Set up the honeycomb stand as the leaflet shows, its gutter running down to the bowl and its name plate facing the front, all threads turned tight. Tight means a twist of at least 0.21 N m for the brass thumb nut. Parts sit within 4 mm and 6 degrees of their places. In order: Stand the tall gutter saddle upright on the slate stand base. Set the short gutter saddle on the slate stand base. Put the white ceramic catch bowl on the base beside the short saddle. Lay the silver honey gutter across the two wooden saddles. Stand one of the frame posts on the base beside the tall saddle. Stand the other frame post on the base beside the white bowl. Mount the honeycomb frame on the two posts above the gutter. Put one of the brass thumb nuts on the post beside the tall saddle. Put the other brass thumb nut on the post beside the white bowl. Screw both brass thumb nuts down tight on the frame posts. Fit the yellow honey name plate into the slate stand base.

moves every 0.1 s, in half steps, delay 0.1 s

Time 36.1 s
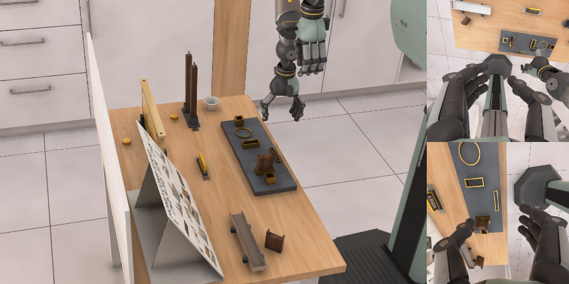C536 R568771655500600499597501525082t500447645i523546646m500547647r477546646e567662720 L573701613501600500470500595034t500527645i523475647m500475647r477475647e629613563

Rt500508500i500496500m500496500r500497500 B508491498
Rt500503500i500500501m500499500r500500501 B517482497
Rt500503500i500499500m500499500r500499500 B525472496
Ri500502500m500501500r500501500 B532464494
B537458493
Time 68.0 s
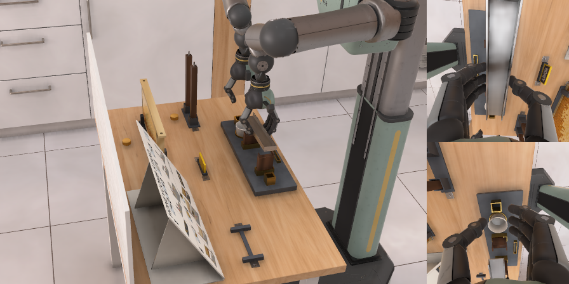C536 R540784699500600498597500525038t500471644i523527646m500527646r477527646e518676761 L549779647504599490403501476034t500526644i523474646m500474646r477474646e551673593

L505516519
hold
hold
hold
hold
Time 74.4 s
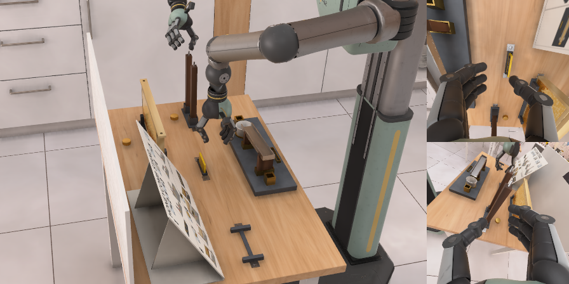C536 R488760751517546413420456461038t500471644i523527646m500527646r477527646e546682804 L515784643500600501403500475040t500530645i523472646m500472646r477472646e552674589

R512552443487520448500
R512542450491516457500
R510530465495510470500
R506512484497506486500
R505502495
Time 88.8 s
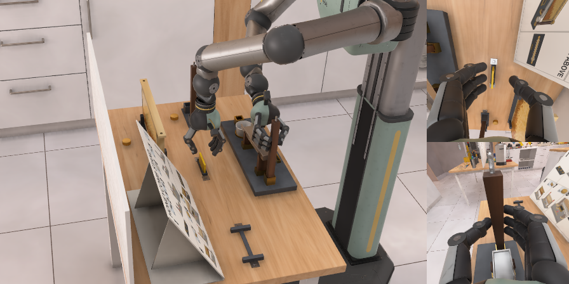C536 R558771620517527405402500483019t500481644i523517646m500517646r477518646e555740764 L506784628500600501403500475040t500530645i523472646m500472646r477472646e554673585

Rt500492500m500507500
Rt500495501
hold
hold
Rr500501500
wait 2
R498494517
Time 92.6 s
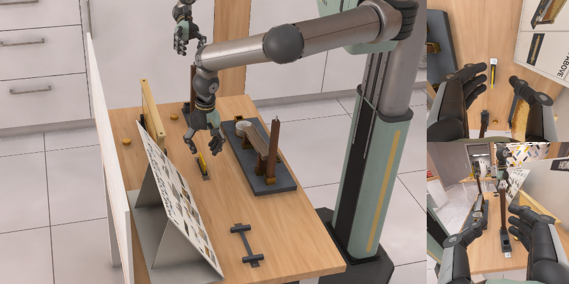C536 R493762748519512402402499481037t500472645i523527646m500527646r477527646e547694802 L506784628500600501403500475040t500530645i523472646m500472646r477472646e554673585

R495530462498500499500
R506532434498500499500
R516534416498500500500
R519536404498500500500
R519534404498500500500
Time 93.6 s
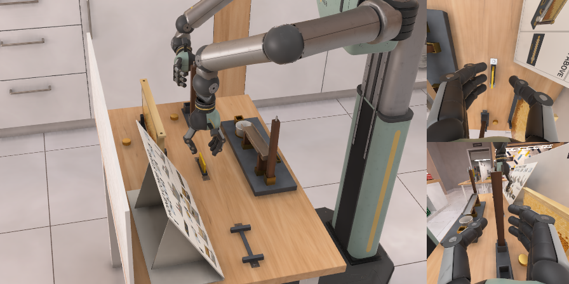C536 R495777719520507402402500480037t500472645i523527646m500527646r477527646e544711790 L506784628500600501403500475040t500530645i523472646m500472646r477472646e554673585

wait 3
R503496497
hold
hold
R503498497
hold
hold
R503496489
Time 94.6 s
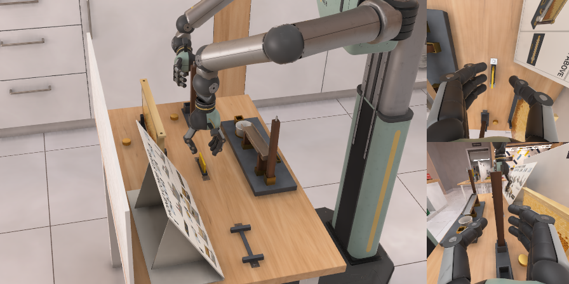C536 R495777718519507402402500481037t500472645i523527646m500527646r477527646e545711791 L506784628500600501403500475040t500530645i523472646m500472646r477472646e554673585

R505496478499498502500
R507498469
R508498465500498500500
R510498465
R509498469
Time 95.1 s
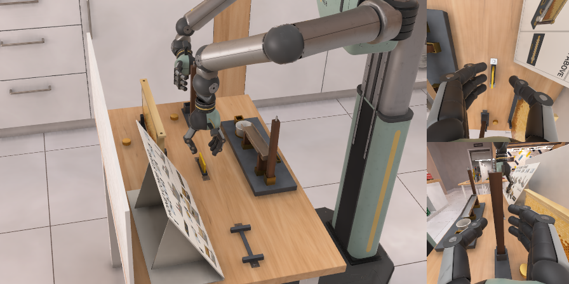C536 R496777712521506402402499479037t500472645i523527646m500527646r477527646e544712789 L506784628500600501403500475040t500530645i523472646m500472646r477472646e554673585

R506498476
R506498482
hold
hold
hold
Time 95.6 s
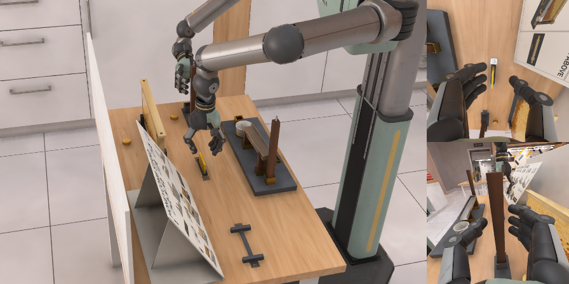C536 R497777707521506402402499479037t500472645i523527646m500527646r477527646e545714789 L506784628500600501403500475040t500530645i523472646m500472646r477472646e554673585

Rt500503500i500497500m500497500r500497500
Rt500507500i500494500m500494500r500494500
Rt500510500i500490500m500490500r500490500
Rt500512500i500489500m500489500r500489500
Rt500503499i500499500m500499500r500499500
Rt500511496i500495498m500495498r500495498
Rt500519491i500490496m500490496r500491496
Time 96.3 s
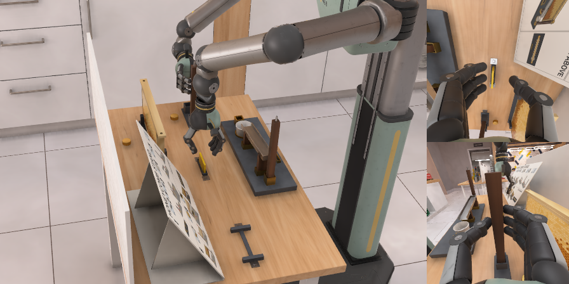C536 R497777707521506402402499479018t500481645i523517647m500517647r477517647e545714789 L506784628500600501403500475040t500530645i523472646m500472646r477472646e554673585

Rt500524488i500486495m500486495r500487495
Rr500487496
Rt500522490
hold
hold
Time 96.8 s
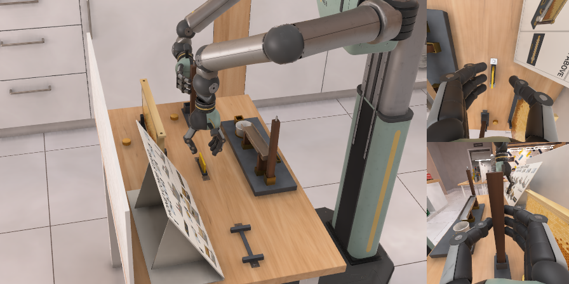C536 R497777707521506402402499479014t500484643i523516646m500516646r477516646e545714789 L506784628500600501403500475040t500530645i523472646m500472646r477472646e554673585

R503484497
R503470497
R504456499
R506446499
R520450497
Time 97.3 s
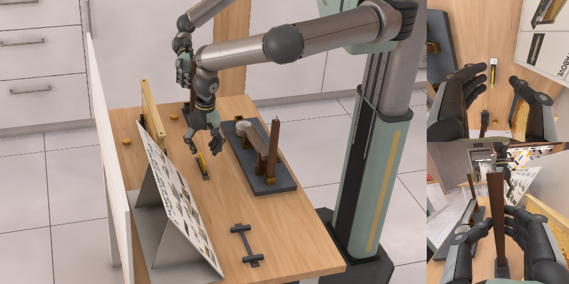C536 R497770707520506402402499479014t500484644i523516646m500516646r477516646e547712792 L506784628500600501403500475040t500530645i523472646m500472646r477472646e554673585

R535462493
R555476490
R575488487
R601494483e561494544
R616494479e564482548
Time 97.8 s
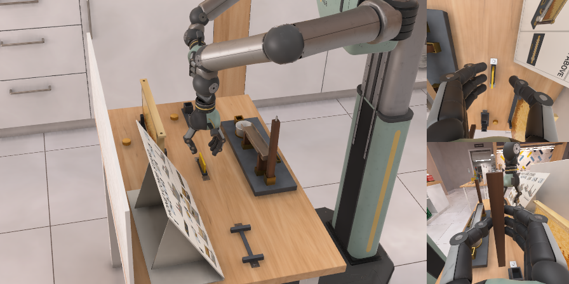C536 R511763705520507402402499480014t500484644i523516646m500516646r477516646e558710802 L506784628500600501403500475040t500530645i523472646m500472646r477472646e554673585

R612492480e553484538
R596494482
R575496485
R549496490
R525498494
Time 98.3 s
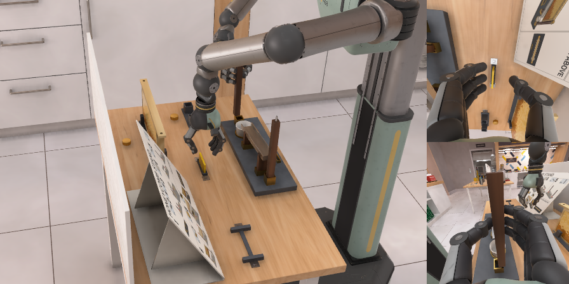C536 R535761701520506402402499480014t500484644i523516646m500516646r477516646e572705813 L506784628500600501403500475040t500530645i523472646m500472646r477472646e554673585

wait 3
R504498499
hold
hold
R504500499
hold
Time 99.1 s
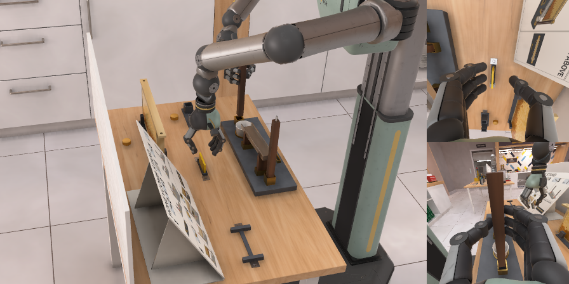C536 R538761700520506402402499480014t500484644i523516646m500516646r477516646e573705813 L506784628500600501403500475040t500530645i523472646m500472646r477472646e554673585

hold
Rt500521490r500487494
hold
R502498500
R502500500
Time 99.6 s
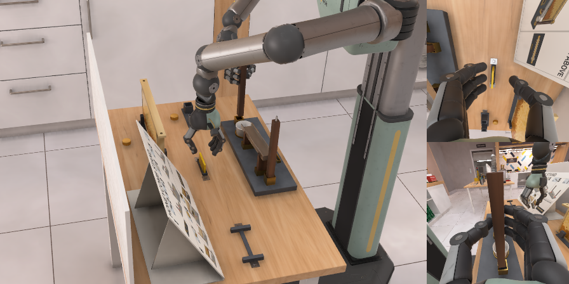C536 R538762700520506402402499480014t500484644i523516646m500516646r477516646e573705813 L506784628500600501403500475040t500530645i523472646m500472646r477472646e554673585

R501504498
R500506498
R500510498
R501514498
R501518498
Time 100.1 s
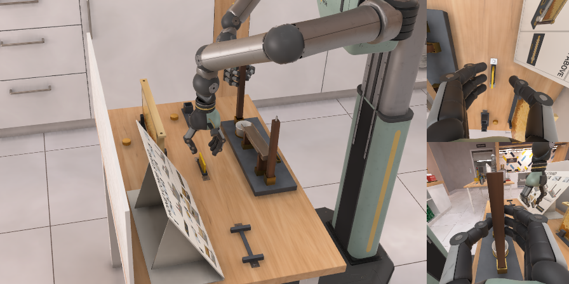C536 R538764700520506402402499480014t500484644i523516646m500516646r477516645e573706813 L506784628500600501403500475040t500530645i523472646m500472646r477472646e554673585

R501522498
R504524499
R504522499502500500500
R502518500
R502514500
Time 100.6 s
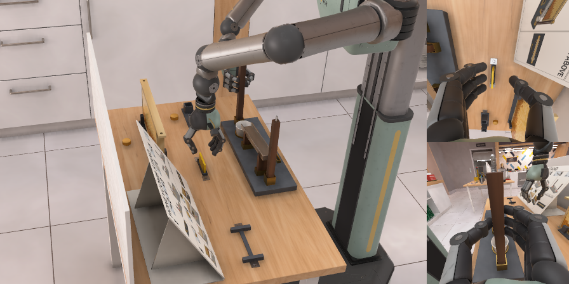C536 R538770700520506402402499480014t500484644i523516646m500516646r477516645e572710810 L506784628500600501403500475040t500530645i523472646m500472646r477472646e554673585

R502508500
hold
hold
R502500500500500500500t500516494i500490497m500490497r500490497
Rt500505498i500497499m500497499r500497499
Rt500499500i500501500m500501500r500501500
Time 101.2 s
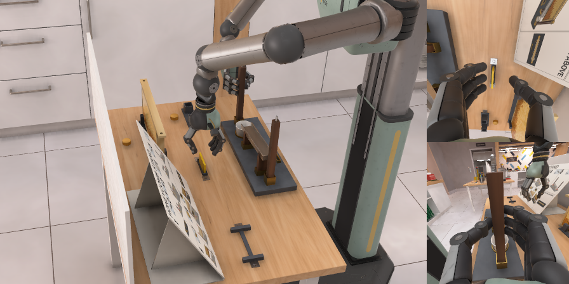C536 R538772700520506402402499480014t500484644i523516646m500516646r477516645e572712809 L506784628500600501403500475040t500530645i523472646m500472646r477472646e554673585

hold
Ri500501500m500501500r500501500
R503498497t500500499i500501500m500501500r500501500
Rt500498500i500503500m500503500r500503500
Rt500493500i500506500m500506500r500506500
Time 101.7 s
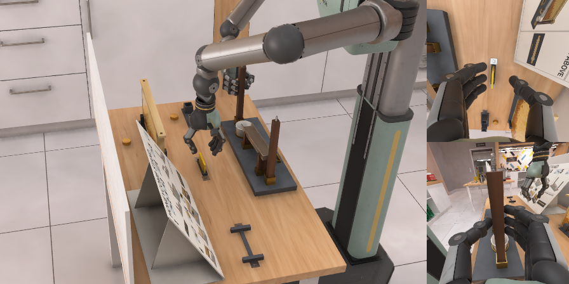C536 R538772700520506402402499480019t500482644i523518646m500518646r477518646e572712809 L506784628500600501403500475040t500530645i523472646m500472646r477472646e554673585

Rt500492500r500506500
Rt500494500m500504500
Rt500496501r500502501
hold
Ri500501501
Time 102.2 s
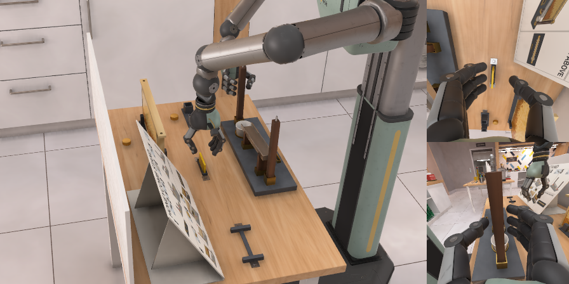C536 R538772700520506402402499480032t500474644i523524646m500524646r477525646e572712809 L506784628500600501403500475040t500530645i523472646m500472646r477472646e554673585

Rm500501500
Ri500501500
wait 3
R502498500
hold
hold
R501498498
hold
hold
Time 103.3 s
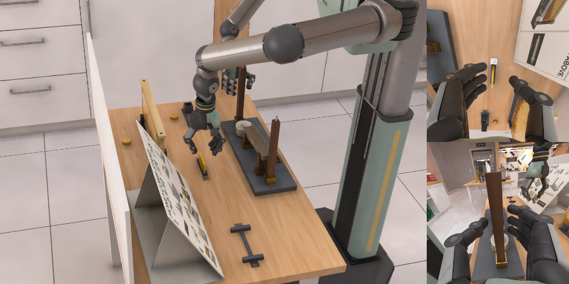C536 R538772700520506402402499480034t500473645i523525646m500525646r477525647e572712809 L506784628500600501403500475040t500530645i523472646m500472646r477472646e554673585

R500498515
R494496534t500498500i500502500m500502500r500502500
R489494546501500504500t500496500i500504500m500504500r500505500
R481492548503498514500t500496500i500504500
R467486531508494533500
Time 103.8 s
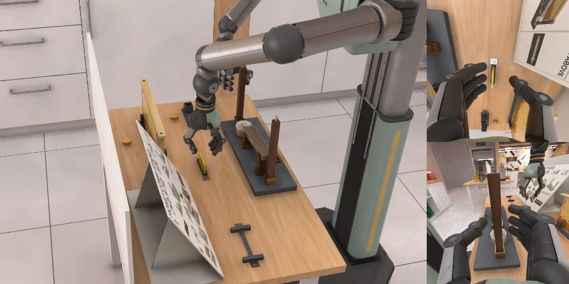C536 R536772707520507402402498480037t500472645i523527646m500527646r477526647e572709811 L506784628500600501403500475040t500530645i523472646m500472646r477472646e554673585

R453480510513492552500
R448478497516488562500m500501500
R447478495516486562500
R445478495518482562500
R448480497518478562500
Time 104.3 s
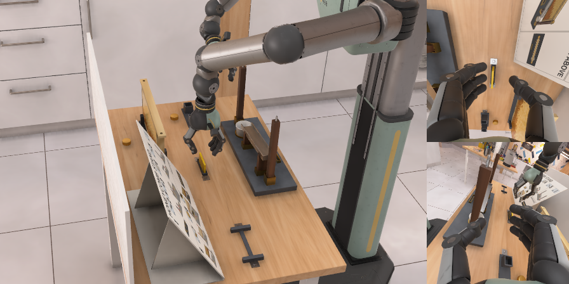C536 R521767710520530407418453467042t500469645i523529646m500529646r477530647e566700812 L506784628500600501403500475040t500530645i523472646m500472646r477472646e554673585

R445478495518476562500
R447478495517474558500
R448480490517470558500
R450484488518466555500
R449484484520464553500e443488463
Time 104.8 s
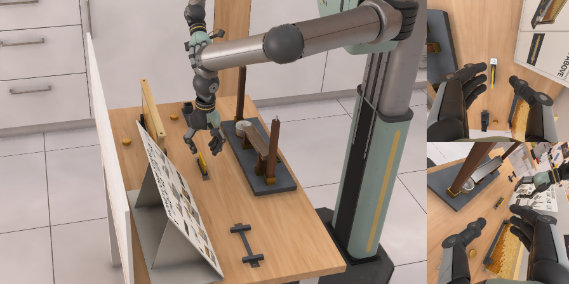C536 R506763709518555418466425443043t500469645i523529646m500529646r477530647e556696808 L506784628500600501403500475040t500530645i523472646m500472646r477472646e554673585

R450488482520462553500e440484459
R451490479519458551500
R453494479521456548500
R456498474520454545500
R457500470521452542500
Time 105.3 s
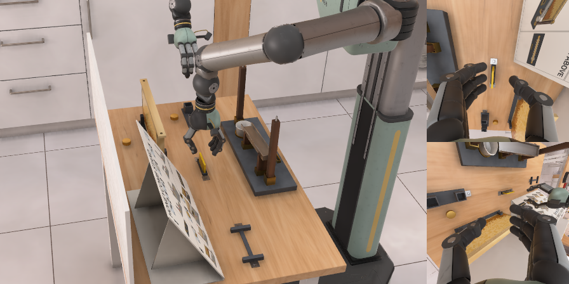C536 R492762704515576436528435429043t500469645i523529646m500529646r477530647e541692797 L506784628500600501403500475040t500530645i523472646m500472646r477472646e554673585

R458502465521450540500
R460504463522448538500
R461508460523446533500
R463510458522446531500e446458408
R462512456522444530500e450458399
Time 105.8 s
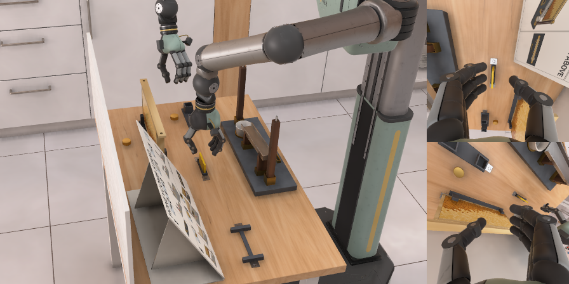C536 R480764695511591459578466447043t500469645i523529646m500529646r477530647e526687778 L506784628500600501403500475040t500530645i523472646m500472646r477472646e554673585

R462512456523442527500e455454388
R464514455524442523500e462456375
R462512456524442521500
R464514455525440516500
R467514459526442512500
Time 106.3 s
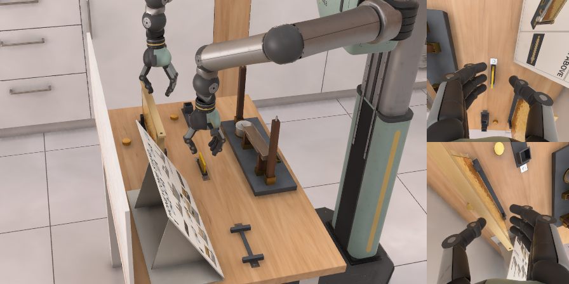C536 R470768685506598482599492489043t500469645i523529646m500529646r477530647e516676748 L506784628500600501403500475040t500530645i523472646m500472646r477472646e554672585

R473510466521454509500
R483506475514468505500
R496502491507484502500
R502500500
hold
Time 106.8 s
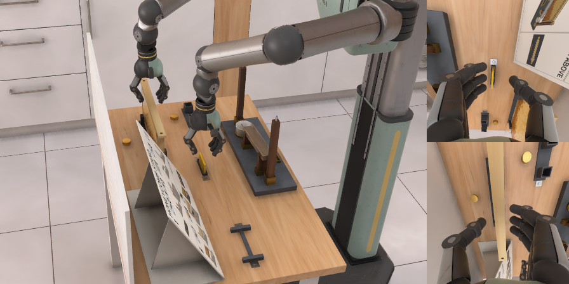C536 R463771677503600500596497526043t500469645i523529646m500529646r477530647e517675719 L506784627500600501403500475040t500530645i523472646m500472646r477472646e554672585

hold
hold
hold
R509498502
R509498504
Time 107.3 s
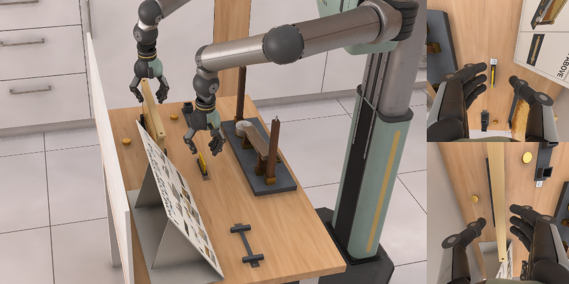C536 R463772677503600500597497526043t500469645i523529646m500529646r477530647e517675719 L506784628500600501403500475040t500530645i523472646m500472646r477472646e554672585

hold
hold
R505498503
hold
R504504501
R506512500
